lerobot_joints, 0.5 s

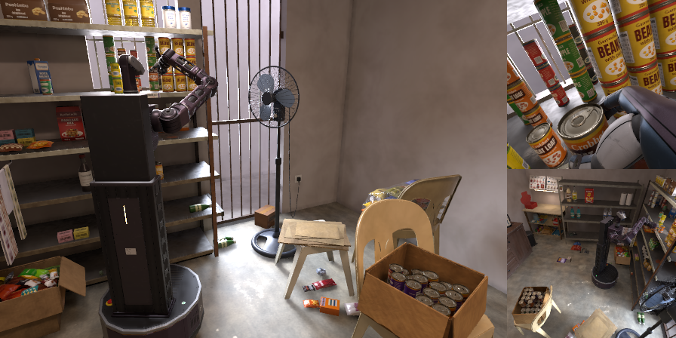R joints 119 33 -65 100 82 -68 112, 479 40 1377, 17 87 -46, 98 -19 1, 46, tips 13 13 104, 20 72 107, 4 71 105, -9 36 47, -18 35 43. Torso joints 641. Base. Camera -1302 -577 1348, 95 2 -30, 2 -100 -1
{"j1.pos": 119.0, "j2.pos": 33.0, "j3.pos": -64.9, "j4.pos": 99.8, "j5.pos": 81.5, "j6.pos": -68.4, "j7.pos": 112.4, "grip.pos": 57, "thumb_x.pos": 13.0, "thumb_y.pos": 13.4, "thumb_z.pos": 104.3, "index_x.pos": 19.6, "index_y.pos": 72.4, "index_z.pos": 107.3, "middle_x.pos": 4.4, "middle_y.pos": 71.2, "middle_z.pos": 105.4, "ring_x.pos": -8.6, "ring_y.pos": 36.0, "ring_z.pos": 47.0, "little_x.pos": -18.4, "little_y.pos": 35.2, "little_z.pos": 42.9, "t1.pos": 641.5, "forward.pos": 0.0, "left.pos": 0.0, "turn_left.pos": 0.0}

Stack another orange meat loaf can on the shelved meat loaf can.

{"j1.pos": 119.0, "j2.pos": 32.9, "j3.pos": -64.9, "j4.pos": 99.6, "j5.pos": 81.5, "j6.pos": -68.4, "j7.pos": 112.3, "grip.pos": 38, "thumb_x.pos": 13.0, "thumb_y.pos": 39.4, "thumb_z.pos": 97.3, "index_x.pos": 18.7, "index_y.pos": 68.4, "index_z.pos": 107.3, "middle_x.pos": 4.7, "middle_y.pos": 48.8, "middle_z.pos": 99.4, "ring_x.pos": -8.9, "ring_y.pos": 35.3, "ring_z.pos": 46.6, "little_x.pos": -18.0, "little_y.pos": 34.8, "little_z.pos": 42.8, "t1.pos": 641.5, "forward.pos": 3.2, "left.pos": 8.1, "turn_left.pos": 0.2}
